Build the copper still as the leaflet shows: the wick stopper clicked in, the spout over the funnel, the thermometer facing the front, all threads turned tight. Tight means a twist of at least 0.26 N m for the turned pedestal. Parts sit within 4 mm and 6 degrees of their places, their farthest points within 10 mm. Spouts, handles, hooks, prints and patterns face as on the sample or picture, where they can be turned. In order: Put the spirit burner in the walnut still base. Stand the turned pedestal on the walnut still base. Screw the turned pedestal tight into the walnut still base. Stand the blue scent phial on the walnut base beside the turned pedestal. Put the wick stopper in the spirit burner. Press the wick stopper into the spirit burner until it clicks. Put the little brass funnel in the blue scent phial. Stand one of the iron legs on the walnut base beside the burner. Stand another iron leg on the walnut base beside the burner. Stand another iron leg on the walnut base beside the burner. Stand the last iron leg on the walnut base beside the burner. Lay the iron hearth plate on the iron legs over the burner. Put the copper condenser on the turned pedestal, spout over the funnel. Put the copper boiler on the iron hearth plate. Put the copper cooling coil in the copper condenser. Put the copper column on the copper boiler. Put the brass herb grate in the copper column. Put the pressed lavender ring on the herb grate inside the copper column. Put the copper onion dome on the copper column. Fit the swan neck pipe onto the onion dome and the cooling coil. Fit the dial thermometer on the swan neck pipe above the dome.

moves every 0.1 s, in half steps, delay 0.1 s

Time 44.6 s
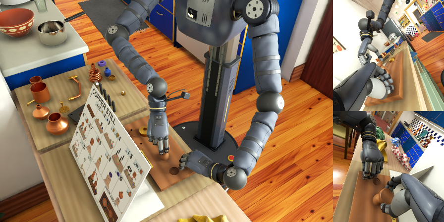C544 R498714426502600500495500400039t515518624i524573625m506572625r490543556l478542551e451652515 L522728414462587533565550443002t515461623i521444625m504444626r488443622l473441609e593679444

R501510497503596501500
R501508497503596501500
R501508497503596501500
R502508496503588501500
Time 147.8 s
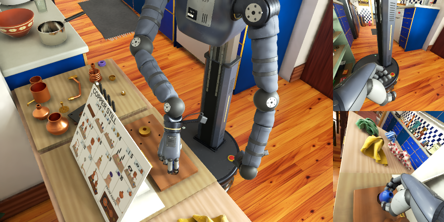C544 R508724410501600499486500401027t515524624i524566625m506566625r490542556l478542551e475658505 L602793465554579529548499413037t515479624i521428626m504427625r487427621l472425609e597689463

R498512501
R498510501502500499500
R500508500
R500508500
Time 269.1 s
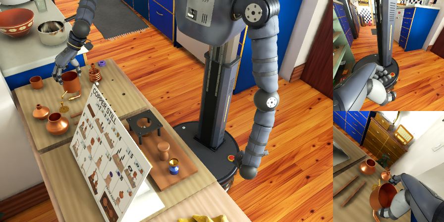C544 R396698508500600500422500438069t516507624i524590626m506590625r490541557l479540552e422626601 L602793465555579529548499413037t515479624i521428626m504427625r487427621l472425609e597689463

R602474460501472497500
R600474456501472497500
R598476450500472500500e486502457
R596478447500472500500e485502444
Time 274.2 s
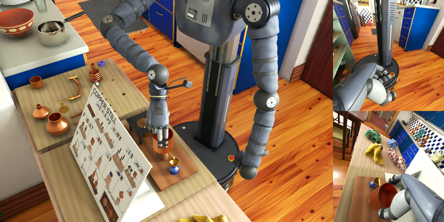C544 R498701427501600501500501400073t515504624i524592625m506593625r490543556l478542551e446641513 L602793465554579529548499413037t515479624i521428626m504427625r487427621l472425609e597689463

Rt500489500i500507501m500510500r500499504l500500502
Ri500506500m500506500l501498505
Rt500494500i500502500m500502500r500497504l500499503
Ri500499499r500499505l501498505
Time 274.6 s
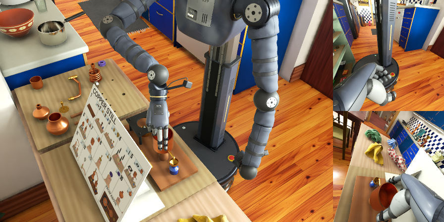C544 R498701427501600501500501400092t515493624i524599626m506601625r490542560l478541554e447641513 L602793465554579529548499413037t515479624i521428626m504427625r487427621l472425609e597689463

Rt500501500i500504498r500499505
Ri500507497r500500504
R501498502i501507496l500500502
R501480502i501507496r500500501l500500501
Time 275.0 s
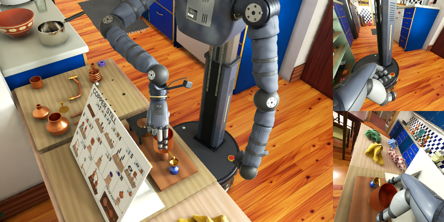C544 R498701427501600501500501400090t515494624i523599626m506600625r490540565l479539558e447641513 L602793465554579529548499413037t515479624i521428626m504427625r487427621l472425609e597689463

R498456501i500500499e491472496
R490434503i500498501e480458502
R480422510i500496502e475454508
R464414514e466452518
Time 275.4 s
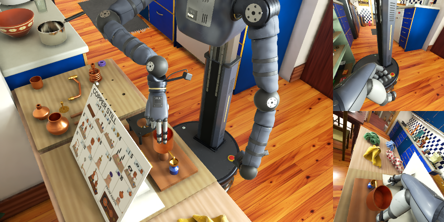C544 R497690427501600501500501400091t515494624i524601625m506599625r490540566l478539559e444636513 L602793465554579529549499413037t515479624i521428626m504427625r487427621l472425609e597689463

R449414519e461454528
R436420522500500500500e457456537
R427426523e458456542
R420436522
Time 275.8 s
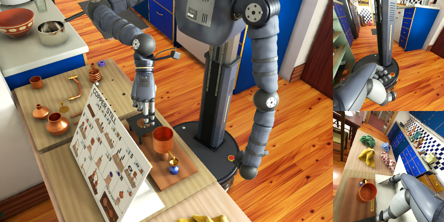C544 R485672431500600501500501400090t515494624i524599626m506599625r490540566l478539559e436626519 L602793465554579529548499413037t515479624i521428626m504427625r487427621l472425609e596689463

R417442524
R410452526
R405462524
R402474524500500500500
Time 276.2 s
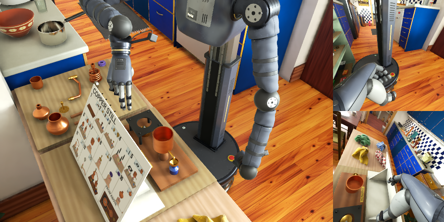C544 R466661437501600501500501400090t515494624i524599626m506599625r490540566l478539559e428619530 L602793465554579529548499413037t515479624i521428626m504427625r487427621l472425609e597689463

R400482523e476490549
R400492523e477494551
R399502526
R400514528
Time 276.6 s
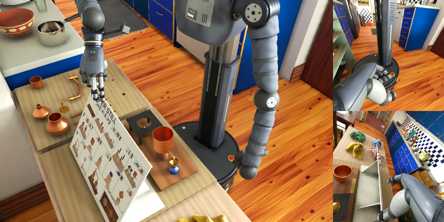C544 R444657442501600501500501400090t515494624i524599626m506599625r490540566l478539559e422618541 L602793465554579529548499413037t515479624i521428626m504427625r487427621l472425609e597689463

R402522526
R405534524
R408540525498500501500
R410550526e495520526
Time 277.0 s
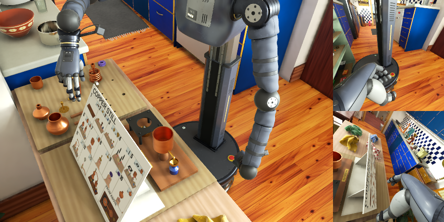C544 R423663447501600501500501400090t515494624i524599626m506599625r490540566l478539559e419621550 L602793465554579529548499413037t515479624i521428626m504427625r487427621l472425609e597689463

R413554526
R420560527
R426568528
R432574527
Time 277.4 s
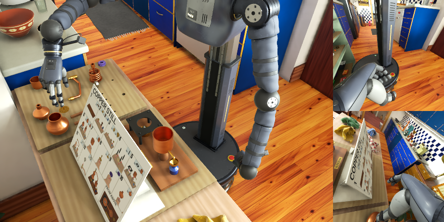C544 R404676453501600500500500400090t515494624i524599626m506599625r490540566l478539559e419627554 L602793465554579529548499413037t515479624i521428626m504427625r487427621l472425609e597689463

R438578528
R445580529
R449582528
R460578526e511528498
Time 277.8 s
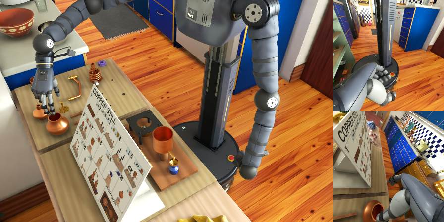C544 R391693459501600500500500400090t515494624i524599626m506599625r490540566l478539559e420635555 L602793465554579529548499413037t515479624i521428626m504427625r487427621l472425609e597689463

R469570523
R479558520
R487546517
R492526510
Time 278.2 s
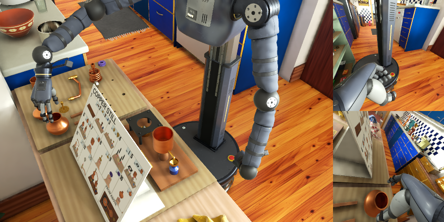C544 R385707464500600500500500400090t515494624i524599626m506599625r490540566l478539559e422641554 L602793465555579529549499413037t515479624i521428626m504427625r487427621l472425609e597689463

hold
hold
hold
hold
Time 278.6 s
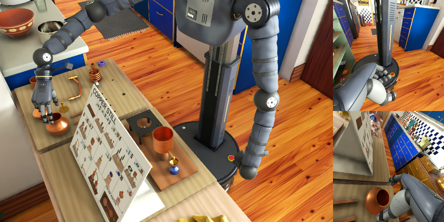C544 R384710465500600500500500400090t515494624i524599626m506599625r490540566l478539559e423643554 L602793465554579529548499413037t515479624i521428626m504427625r487427621l472425609e597689463

R500518500t500503500i500497500m500497500
R498534501t500510500i500490500m500490500
R500536500t500507501i499498500m500497500
R500528500t500501500i500500499m500498500
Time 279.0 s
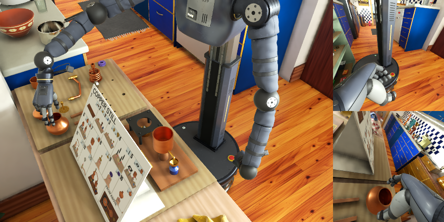C544 R384714465500600500500500400077t515501625i524593626m506593625r490540566l478539559e424645552 L602793465554579529548499413037t515479624i521428626m504427625r487427621l472425609e597689463

R500518500t500501500i499500500m500499500
Rt500513500i500492500m500492499r500500498l501500499
Rt500501500i500496500m500497500r500500501l501500500
Rt500501500m500498500r500500501
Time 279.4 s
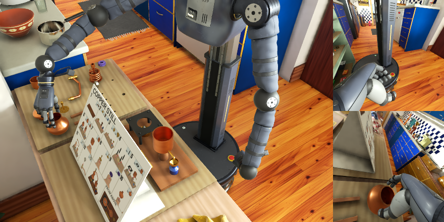C544 R384717465500600500500500400067t515508625i523590626m506589625r490540565l479539559e425647551 L602793465554579529548499413037t515479624i521428626m504427625r487427621l472425609e597689463

Rt500496499i500501500l500500501
hold
Rt500502499i500495500m500495500
Rt500505500
Rt500506500m500495500
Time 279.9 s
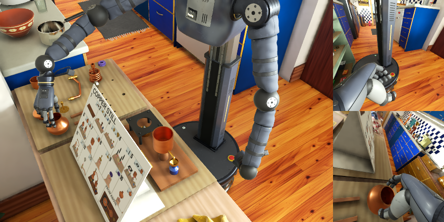C544 R384717465500600500500500400066t515506624i523587625m506586625r490540566l479539560e425647551 L602793465554579529548499413037t515479624i521428626m504427625r487427621l472425609e597689463

Rt500506500i500495500m500495500
Rt500505500i500495500m500495500
Rt499504500i500495500m500495500
Rt499504500i500495500m500495500
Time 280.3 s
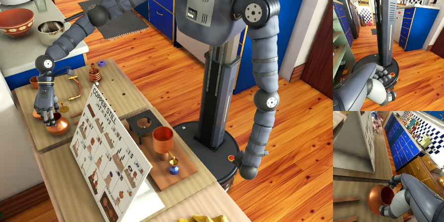C544 R384717465500600500500500400053t516513624i524581625m506580625r490540566l479539560e425647551 L602793465554579529548499413037t515479624i521428626m504427625r487427621l472425609e597689463

Rt500499500i501500500m500495500
Rt501510499i500496499m500496499r500500499l500500499
Rt502521497i499491499m500492498r500500497l500500497
Rt502531493i498487498m500488496
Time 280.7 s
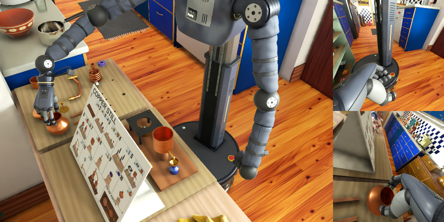C544 R384717465500600500500500400050t515514624i524579625m506578625r490540566l479539559e425647551 L602793465554579529548499413037t515479624i521428626m504427625r487427621l472425609e597689463

Rt502528494r500500497l501500497
R501490502t502529493i499484498m500485496r500500497l501501498
R502474503500496500500r500500497l501501498
R512458516498490501500r500500497l500500498
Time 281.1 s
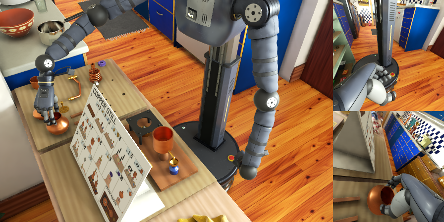C544 R384716466500600500500500400048t516516624i524579625m506578625r490540562l479540555e425647551 L602793465555579529548499413037t515479624i521428626m504427625r487427621l472425609e597689463

R532450537498480501500
R549452554500470500500t502529493r500501497l500500498e478476576
R557456557499466498500e484480570
R562464553501464497500e490484562
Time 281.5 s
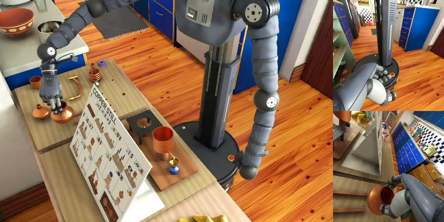C544 R391706474499600500518500402047t516515624i525578625m506577625r491541558l479540553e421643563 L602793465555579529549499413037t515479624i521428626m504427625r487427621l472425609e597689463

R567470546502462499500r499501498l500501498e495486554
R569470540500462500500e496486544
R570472535499464498500e498488536
R571474529501464497500r500502499l500501500
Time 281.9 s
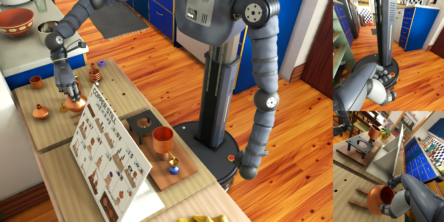C544 R406700484499600499543500410047t516515624i525578626m506577625r490541556l478541551e420639576 L602793465555579529549499413037t515479624i521428626m504427625r487427621l472425609e597689463

R573476521502462499500
R574476514500462500500
R577478507500464500500
R578480502502464499500
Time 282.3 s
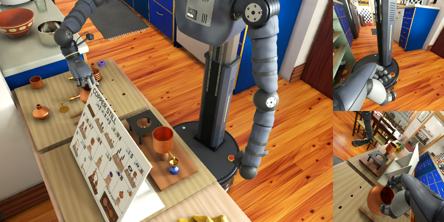C544 R421695488499600499567500425047t516515624i525578626m506577625r490543556l478542551e420638580 L602793465555579529548499413037t515479624i521428626m504427625r487427621l472425609e596689463

R578482498501464497500
R578484490499464498500
R580486482500464500500e499502459
R581490475500464500500e499502444
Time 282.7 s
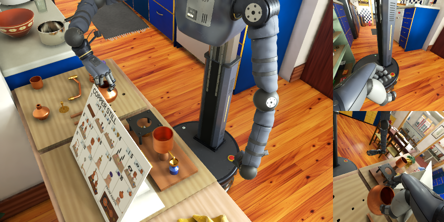C544 R439692487500600499584500446047t516515624i525578626m506577625r490543556l478542551e420639576 L602793465555579529548499413037t515479624i521428626m504427625r487427621l472425609e596689463

R581492468502464499500e503508435
R580496459502466499500e509512425
R579500453500464500500e515512416
R576502445499464498500e523512407
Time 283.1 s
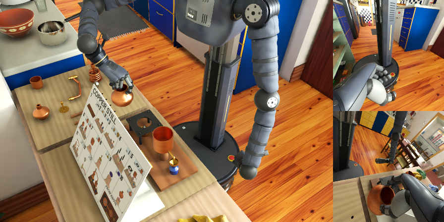C544 R456691479500600500596500471047t516515624i525578626m506577625r490543556l478542551e420640562 L602793465555579529548499413037t515479624i521428626m504427625r487427621l472425609e597689463

R575508439499468498500e531512400
R567512436500472500500e537512406
R554514442498476501500e538510416
R540514450498480501500e536504432
